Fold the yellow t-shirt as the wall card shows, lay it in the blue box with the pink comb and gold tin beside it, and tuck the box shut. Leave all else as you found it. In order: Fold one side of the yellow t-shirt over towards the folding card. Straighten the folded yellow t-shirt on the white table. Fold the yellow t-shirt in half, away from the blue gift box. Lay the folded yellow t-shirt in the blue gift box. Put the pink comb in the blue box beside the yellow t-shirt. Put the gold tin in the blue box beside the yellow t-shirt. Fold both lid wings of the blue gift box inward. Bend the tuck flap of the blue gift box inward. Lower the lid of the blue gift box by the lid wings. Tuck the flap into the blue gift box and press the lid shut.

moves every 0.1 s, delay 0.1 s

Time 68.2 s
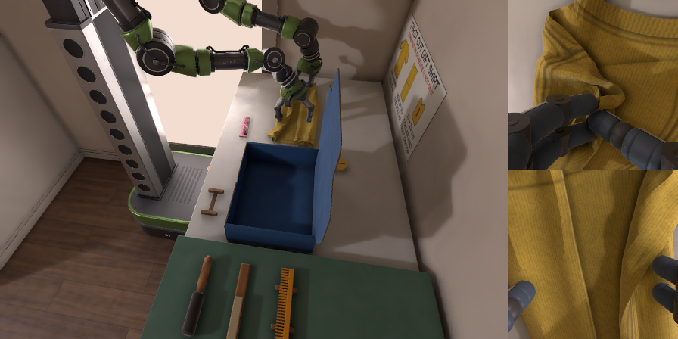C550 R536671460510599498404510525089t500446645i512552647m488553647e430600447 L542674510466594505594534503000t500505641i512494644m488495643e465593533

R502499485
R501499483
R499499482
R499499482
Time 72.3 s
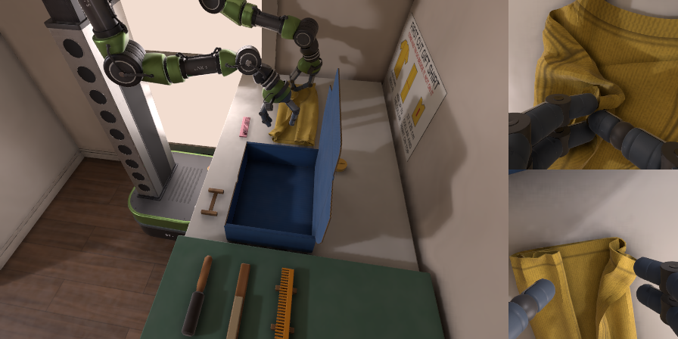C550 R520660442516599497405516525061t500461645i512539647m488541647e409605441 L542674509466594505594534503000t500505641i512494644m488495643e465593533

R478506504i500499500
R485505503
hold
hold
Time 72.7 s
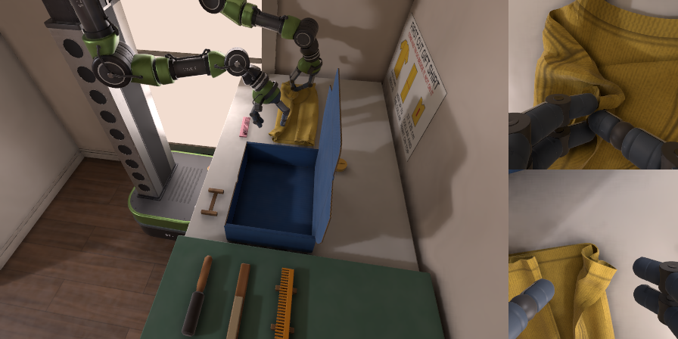C550 R513662443517599497405517525060t500461645i512538647m488538647e401606440 L542674509466594505594534503000t500505641i512494644m488495643e465593533

hold
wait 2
R501503504500500499500t500499500i500501500m500501500
R502506507500500498500t500497500i500502500m500502500
R504511510500500497500
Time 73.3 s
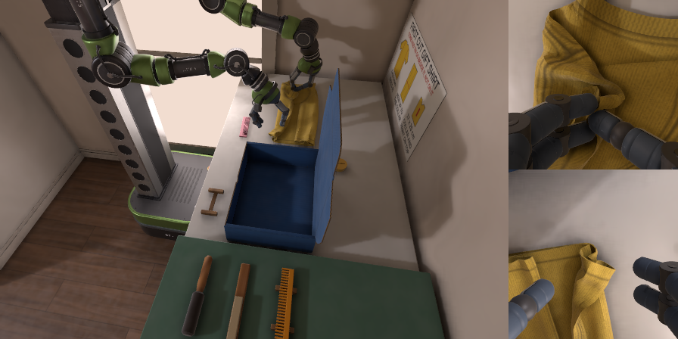C550 R513663444517598497405517525061t500460645i512539647m488539647e401606440 L542674509466594505594534503000t500505641i512494644m488495643e465593533

R505513511500500497500t500497500i500503500m500503500
R506516510499500497500
R506517508499500497500t500497500i500503500m500503500
R505518505500500497500
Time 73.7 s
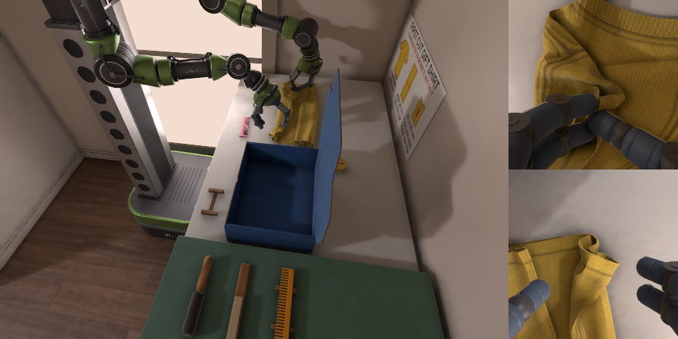C550 R515667447520598497405520525066t500458645i512541647m488541647e402606441 L542674509466594505594534503000t500505641i512494644m488495643e465593533

R504517503t500498500i500503500m500502500
R503516501i500502500m500502500
R503514500t500499500
R505510499
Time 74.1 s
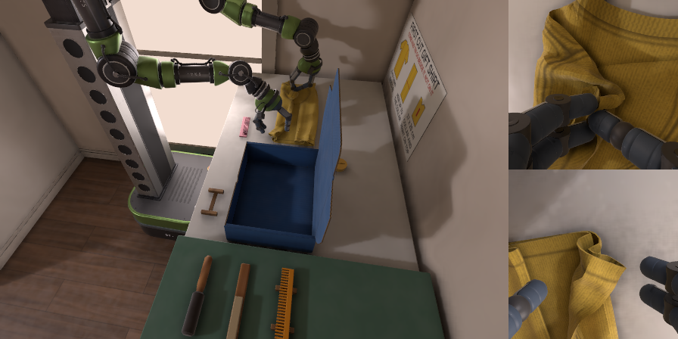C550 R517673448522597497406522525070t500456645i512544647m488543647e404606441 L542674509466594505594534503000t500505641i512494644m488495643e465593533

R508505498
R510501498
R510499497
R510497497
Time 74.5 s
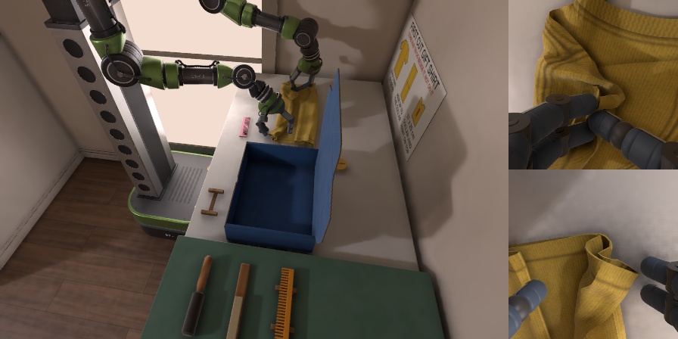C550 R520675447522597497406522525071t500455645i512544647m488544647e407605441 L542674509466594505594534503000t500505641i512494644m488495643e465593533

R509494497
R508492497
R508490497
R508489497
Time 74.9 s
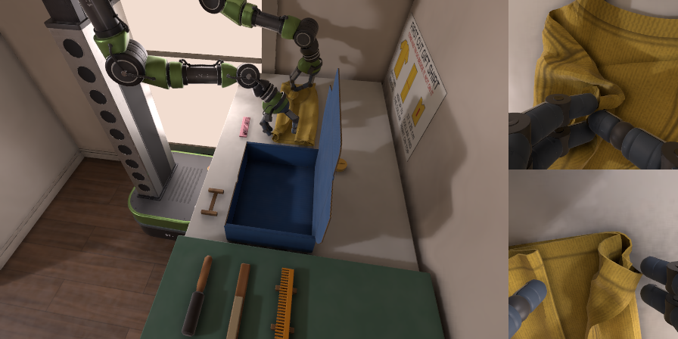C550 R524673446522597497406522525071t500455645i512544647m488544647e410605442 L542674509466594505594534503000t500505641i512494644m488495643e465593533

R509489497
R510491496
R512492496
R512496495500500502500
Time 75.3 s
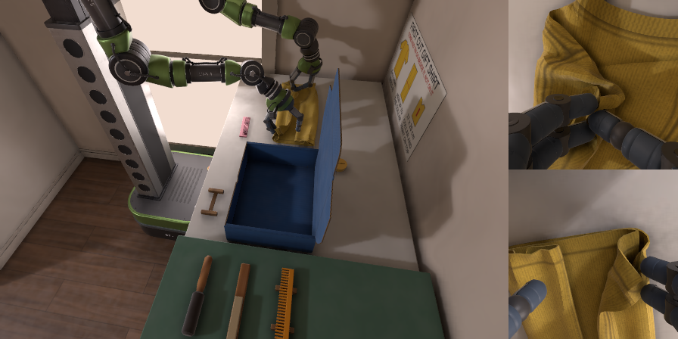C550 R527670445522597497406522525071t500455645i512544647m488544647e413605442 L542674509466594505594534503000t500505641i512494644m488495643e465593533

R512499495500500505500
R512501496501500507500
R511501496501500507500
R511501496501500506500
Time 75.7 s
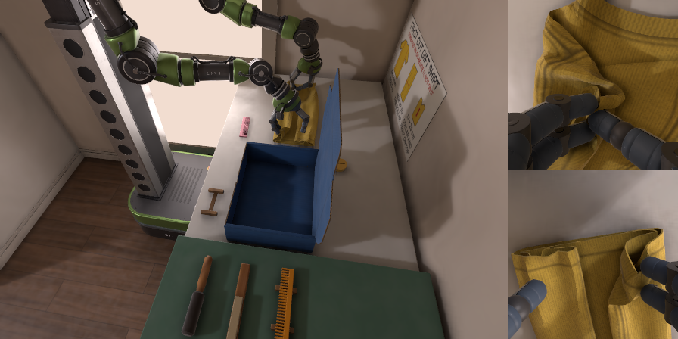C550 R532670444516599498405516526071t500455645i512544647m488544647e421603442 L542674509466594505594534503000t500505641i512494644m488495643e465593533

R510502496501500504500
R511502496501500503500
R510502496500500503500
R511502496500500503500
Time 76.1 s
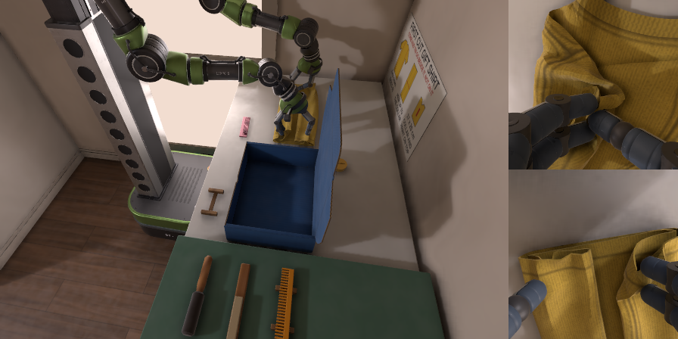C550 R535671442511599498404511526071t500455645i512544647m488544647e427602442 L542674509466594505594534503000t500505641i512494644m488495643e465593533

R510502496500500503500
R509502497
R508503497
R507503497
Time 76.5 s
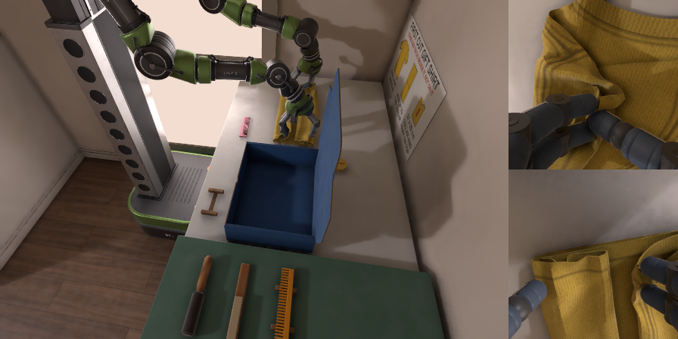C550 R538672441508600498404508526071t500455645i512544647m488544647e431600442 L542674509466594505594534503000t500505641i512494644m488495643e465593533

R506502497
R504501498
hold
hold
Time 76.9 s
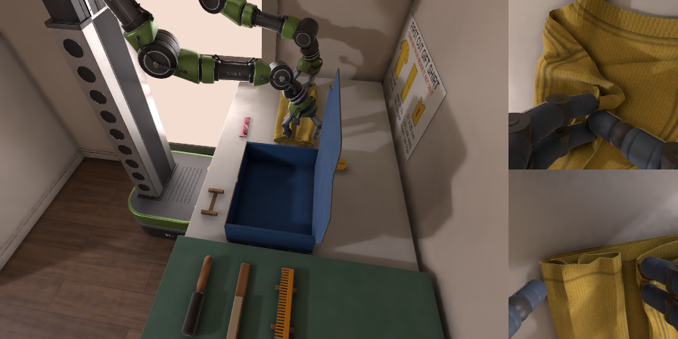C550 R541673440508600498404508526071t500455645i512544647m488544647e434599442 L542674509466594505594534503000t500505641i512494644m488495643e465593533

hold
R497498501501500501500t500503500i500497500m500496500
R496497502501500502500t500506500i500496500
R495496503t500503500i500497500m500497500
R495495503500500503500t500505500i500495500m500495500
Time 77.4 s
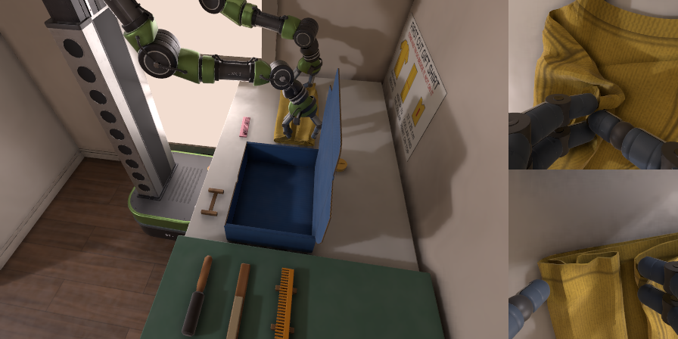C550 R540672441507600499404507526064t500459645i512541647m488541647e434599442 L542674509466594505594534503000t500505641i512494644m488495643e465593533

R494495503500500503500t500505500i500495500m500495500
R494495503500500503500t500505500i500491500m500491500
R494497503t500505500i500495500m500495500
R494499504501500502500t500505500i500495500m500495500
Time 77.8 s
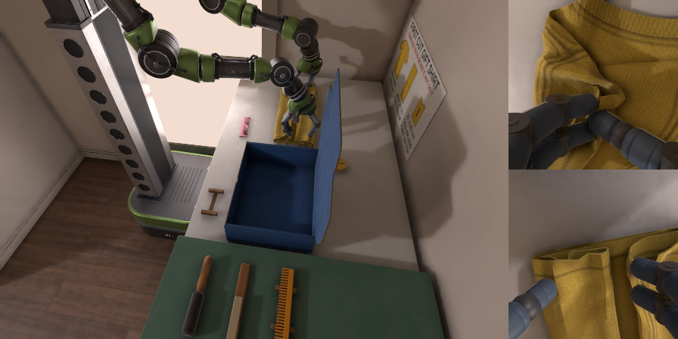C550 R538671442504600499403504526052t500464645i512534647m488534647e434599442 L542674509466594505594534503000t500505641i512494644m488495643e465593533

R494500504t500505500i500495500m500495500
R494501504500500502500t500505500i500495500m500495500
R494501504t500505500i500494500m500495500
R494501504500500501500t500505500i500494500m500495500
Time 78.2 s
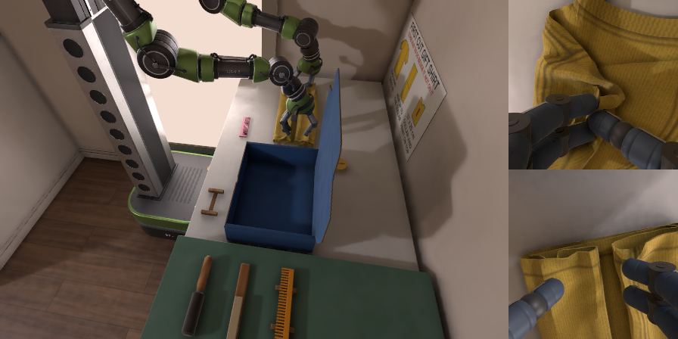C550 R536672443502600499403502526041t500470645i512529647m488529647e433599442 L542674509466594505594534503000t500505641i512494644m488495643e465593533

R494501504501500501500t500505500i500494500m500495500
R494501504t500505500i500494500m500495500
R496503503500500501500t500502500i500498500m500498500
R497506502500500501500t500509498i500493498m500493498
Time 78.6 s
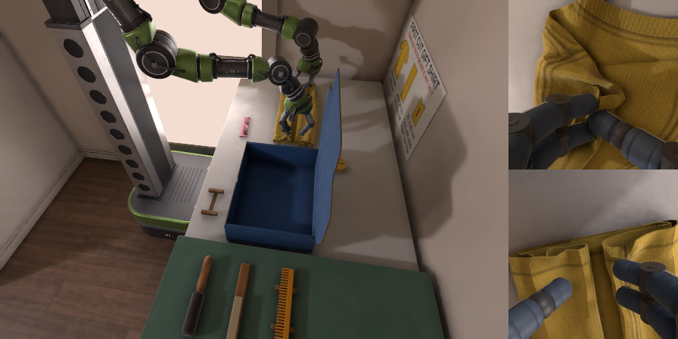C550 R535672444501600500403501526030t500476645i512522647m488524647e433600443 L542674509466594505594534503000t500505641i512494644m488495643e465593533

R498507501t500502500i500499500m500498500
R499508500t500506499i500494499m500495499
R499508500t500498501i500502501m500501501
R499507500t500496501i500504501m500503501
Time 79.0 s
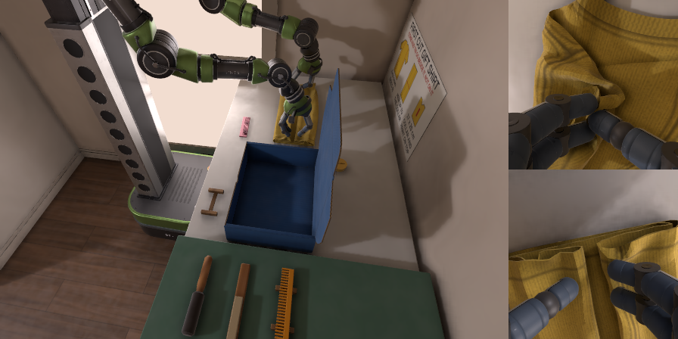C550 R535675445500600500403500526021t500481645i512518646m488519646e433599443 L542674509466594505594534503000t500505641i512494644m488495643e465593533

R499505500t500495501
Ri500503500m500503500
hold
Rt500496500i500504500m500504500
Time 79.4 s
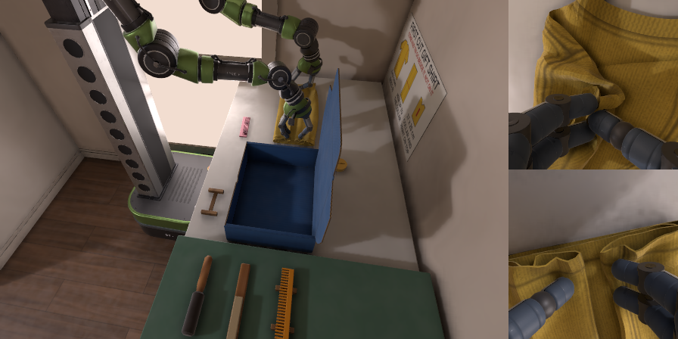C550 R535677445500600500403500526029t500476646i512522647m488523647e434599443 L542674509466594505594534503000t500505641i512494644m488495643e465593533

Ri500504500
Rt500496500i500504500m500504500
Rt500499500i500503500
R499499500t500498500i500505500m500505500
hold
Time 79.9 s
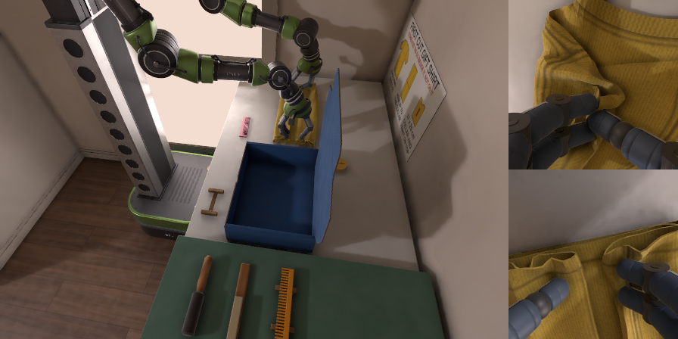C550 R535677444500600500403500526036t500473646i512526647m488526646e434599443 L542674509466594505594534503000t500505641i512494644m488495643e465593533

Rt500496500i500506500m500506500
Ri500503500m500503500
Rt500495500i500503500m500503500
hold
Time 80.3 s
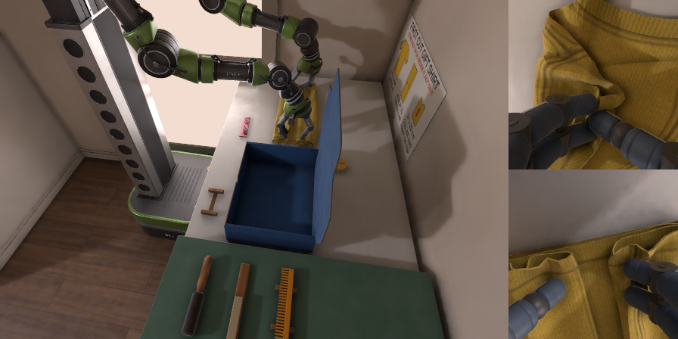C550 R535677444500600500403500526045t500469646i512531647m488531646e434599443 L542674509466594505594534503000t500505641i512494644m488495643e465593533

hold
hold
Rt500497500i500503500m500503500
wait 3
Rt500497500i500503500m500503500
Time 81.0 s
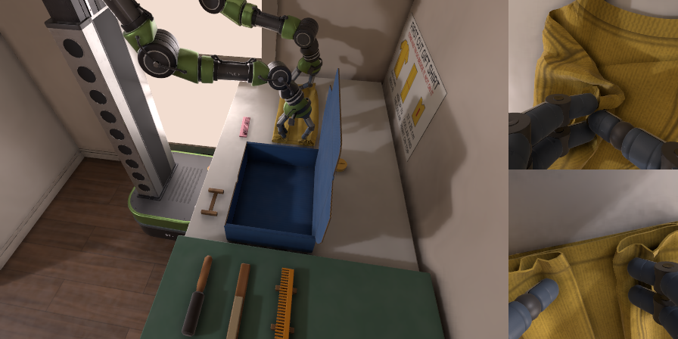C550 R535677444500600500403500526054t500464645i512535646m488535646e434599443 L542674509466594505594534503000t500505641i512494644m488495643e465593533

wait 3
Rt500497500i500503500m500503500
Ri500503500
hold
hold
Rt500497500i500504500m500504500
hold
Ri500503500
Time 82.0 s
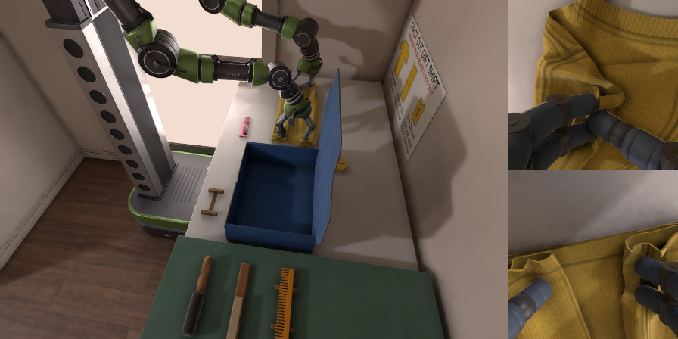C550 R535677444500600500403500526066t500458645i512541646m488541646e434599443 L542674509466594505594534503000t500505641i512494644m488495643e465593533

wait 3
R499498500
R499491500
R498483500
R498478500
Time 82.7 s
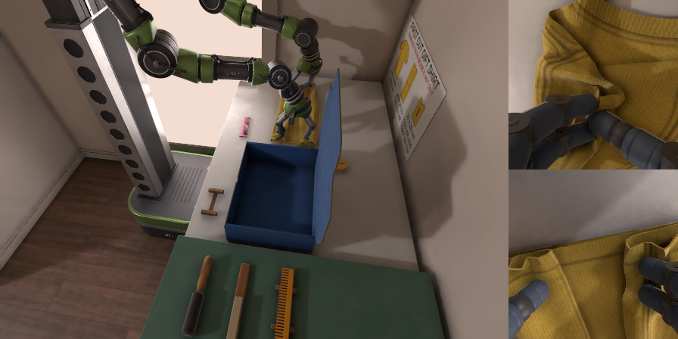C550 R535675444500600500403500526067t500457645i512542646m488542646e433599443 L542674509466594505594534503000t500505641i512494644m488495643e465593533

R498476500
R498475500
R498476500
R498483500
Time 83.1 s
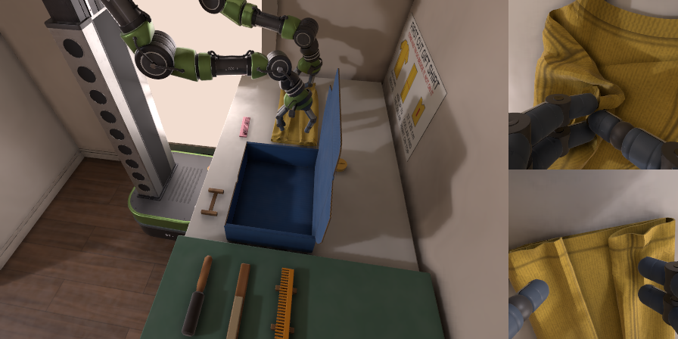C550 R534666444500600500403500526068t500457645i512542646m488542646e431600443 L542674509466594505594534503000t500505641i512494644m488495643e465593533

hold
hold
hold
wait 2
L500499500t500486493i500512494m500511495
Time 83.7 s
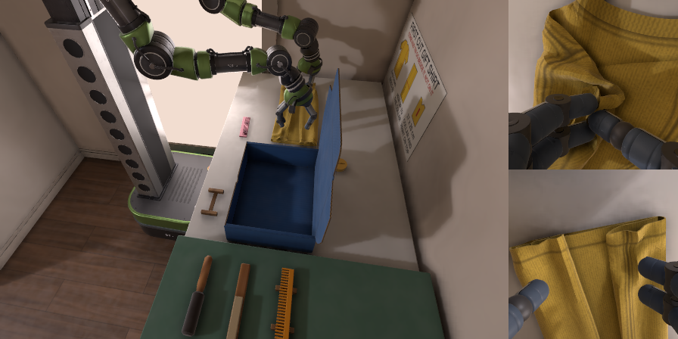C550 R534664444500600500403500526068t500457645i512542646m488542646e431600443 L542674509466594505594534503000t500505641i512494644m488495643e465593533

L501498500t500496498i500503498m500502499
L502498500t500508503i500493501m500492502
L502498500t500512504i500490502m500489503
L502498500t500518505i500485503m500484503
L502497500t500509503i500492502m500491502
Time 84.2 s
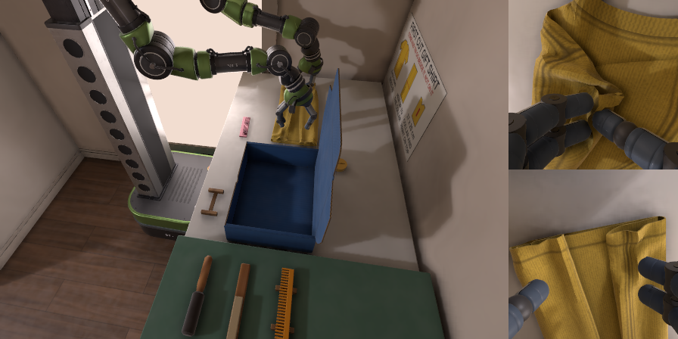C550 R534664444500600500403500526068t500457645i512542646m488542646e431600443 L543673509466594505594534503009t500513644i512487645m488487646e466592533

L502497500t500509501i500491501m500491501
Lt500503500i500496500m500496500
L502498499t500508500i500491500m500492500
L502498499t500503500i500497500m500497500
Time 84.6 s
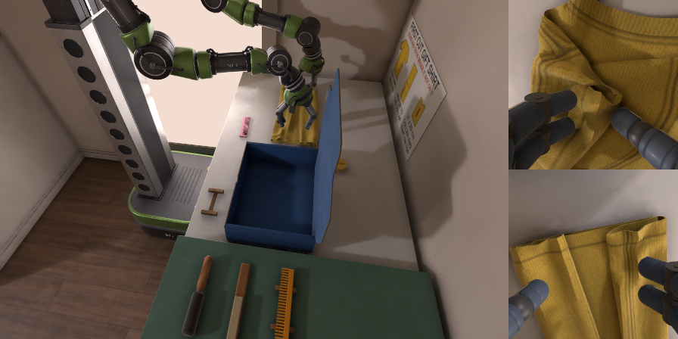C550 R534664444500600500403500526068t500457645i512542646m488542646e431600443 L544673509466594505594534503029t500523646i512478647m488478647e467592533

L503498499500500497500t500506500i500494500m500494500
L504498499499500494500t500503500i500497500m500497500
L505498499499500492500t500504500i500495500m500495500
L505497499498500491500
